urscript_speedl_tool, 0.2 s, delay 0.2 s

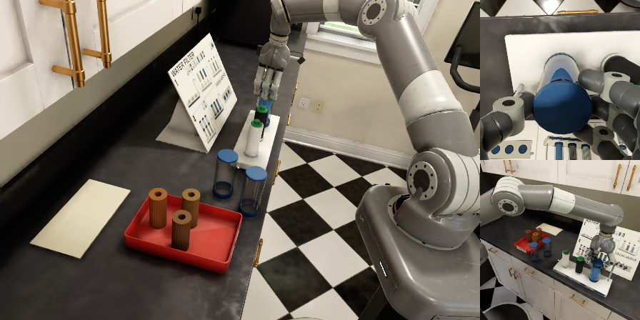R 180 556 1164, 0 100 0, -30 0 -95, 52, tips 0 -37 175, 30 26 176, 0 39 178, -30 25 176. Camera 1640, 8 60 79, 99 -14 0

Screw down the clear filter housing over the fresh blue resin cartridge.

speedl(in_tool([-0.001, 0.002, 0.004, -0.01, 0.00, 1.96]), a=5)
rq_move(192)
set_thumb([0.000, -0.012, 0.006])
set_index([0.000, 0.015, 0.003])
set_middle([0.000, 0.014, 0.006])
set_ring([0.000, 0.010, -0.002])
